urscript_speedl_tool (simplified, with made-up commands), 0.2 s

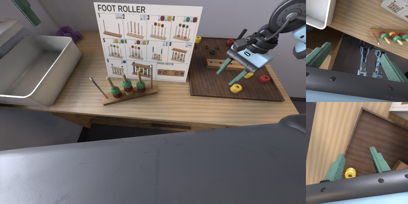R 302 327 285, -15 99 -8, -50 -1 86, 56. L -328 117 264, 1 100 -9, 100 0 10, 110. Base. Head -6 63. Camera 1202, 0 89 46, 100 0 0

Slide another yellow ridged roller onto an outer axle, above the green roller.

right: speedl(in_tool([-0.241, -0.136, 0.044, 0.16, 0.11, -1.02]), a=5)
right: rq_move(126)
left: speedl(in_tool([0.000, 0.000, 0.000, 0.00, 0.00, 0.00]), a=5)
left: rq_move(0)
set_base([0.000, 0.000, 0.00])
set_head([0.00, 0.00])
